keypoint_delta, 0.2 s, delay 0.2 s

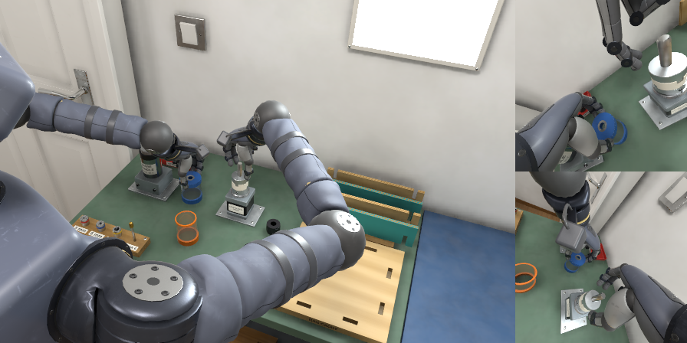R -31 697 855, 0 100 0, -53 0 85, 49, tips 15 15 124, 24 79 125, 6 79 125, -10 41 61, -22 40 55. L -164 775 906, 0 100 0, -33 0 -94, 46, tips 15 -17 124, 24 -78 125, 6 -78 125, -10 -40 64, -21 -39 57. Base. Camera 849, 1 64 77, 100 -2 0

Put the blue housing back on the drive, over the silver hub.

R520449477499500493500500505t500499500i500500500m500500500r500500503l500500503 L502429499507499514495499488t501478496i499512499m500513498r500500496l500500496 B500500500
